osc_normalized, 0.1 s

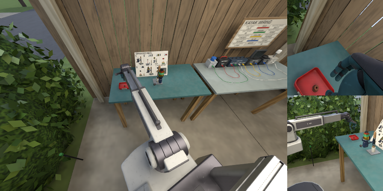R 835 -63 144, 1 0 -100, 100 -8 1, 29, tips 15 26 122, 24 70 123, 7 70 123, -9 31 75, -18 31 67. Base. Camera 22 134 826, 56 -31 -77, -48 -88 0

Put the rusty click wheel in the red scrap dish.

[-0.013, 0.003, 0.040, 0.000, 0.000, 0.000, 0.36, 0.000, 0.000, 0.000, 0.000, 0.000, 0.000, 0.000, 0.000, 0.000, 0.005, 0.000, 0.006, 0.000, 0.000, 0.000, 0.000, 0.000, 0.000]
